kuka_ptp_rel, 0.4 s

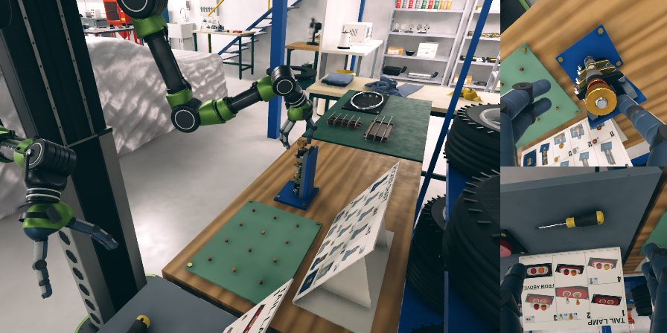R joints 0 -41 137 -44 -68 -70, 335 -290 1079, 57 0 -82, 0 100 0, 126, tips 0 -75 146, 12 74 147, -12 74 147. L joints 23 11 108 -18 -82 -155, 519 441 1117, 1 0 -100, 62 78 0, 72, tips 0 45 145, 12 -44 146, -12 -44 146. Torso joints 829. Base. Camera 875 -511 1581, -44 75 -49, 86 51 1

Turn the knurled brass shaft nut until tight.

R: PTP_REL {A1 0.17, A2 0.04, A3 -0.03, A4 0.09, A5 0.10, A6 -0.14}
L: PTP_REL {A1 -2.44, A2 -0.45, A3 0.49, A4 -1.44, A5 -0.73, A6 2.02}
L: GRIP(72.3)
